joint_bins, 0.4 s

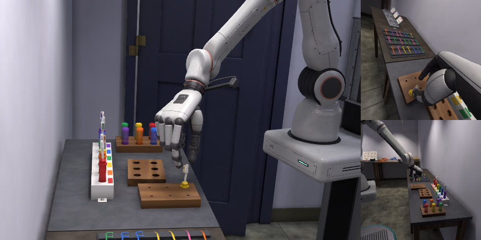R joints 12 10 129 62 37 -105, 555 44 109, -2 18 -98, 89 45 6, 20, tips 22 37 177, 22 96 178, 8 62 105, -14 57 93, -30 55 84. Torso joints 488. Base. Camera 1148 1167 588, -43 -86 -28, -90 44 6

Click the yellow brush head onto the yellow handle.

128 148 130 166 122 88 19 128 132 128 128 123 128 128 128 128 128 128 128 128 128 128 128 128 128 128
